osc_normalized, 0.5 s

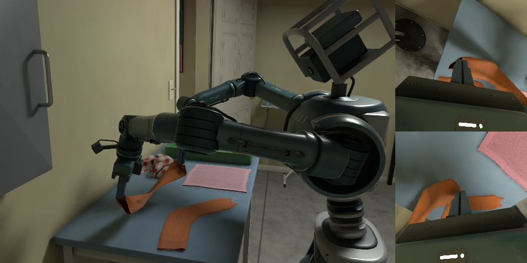R 516 -185 145, 8 8 -99, -68 -72 -12, 2. L 603 136 149, 26 -8 -96, 18 -97 13, 2. Base. Camera 189 956 561, 22 -94 -25, -97 -23 2

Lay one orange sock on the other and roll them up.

[-0.564, -0.082, -0.020, -0.008, 0.008, -0.094, 0.98, -0.484, -0.122, -0.026, 0.017, -0.002, -0.060, 0.94, 0.000, 0.000, 0.000]
